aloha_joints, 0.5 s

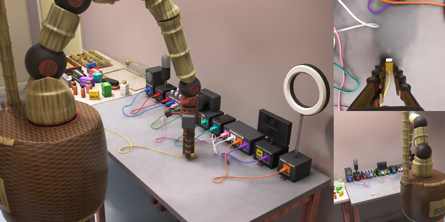R joints 18 27 46 89 1 18 25, 507 -151 828, 0 0 -100, -69 -72 0, 17. Torso joints 328. Base. Camera -467 -1245 1697, 56 71 -43, 78 -62 0
[0.309, 0.469, 0.795, 1.556, 0.009, 0.314, 0.442, 0.13, 0.328, 0.000, 0.000, 0.000]

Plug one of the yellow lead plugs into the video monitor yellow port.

[0.308, 0.474, 0.804, 1.557, 0.015, 0.299, 0.436, 0.25, 0.328, 0.000, 0.000, 0.000]
